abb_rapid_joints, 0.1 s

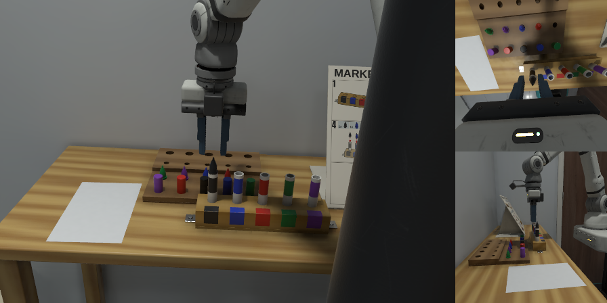R joints -24 21 107 0 52 27, 510 203 144, 0 0 -100, -6 -100 0, 28. Torso joints 417. Base. Camera -177 219 463, 90 -6 -43, -4 -100 4
MoveAbsJ [-24.2,21.4,106.8,0.3,52.0,27.4], vmax, fine, tool0;
g_MoveTo 27.7;
Set_torso [417.3];
Set_base [0.0,0.0,0.0];

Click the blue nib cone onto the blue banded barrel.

MoveAbsJ [-22.7,27.8,99.5,0.3,53.0,25.9], vmax, fine, tool0;
g_MoveTo 30.7;
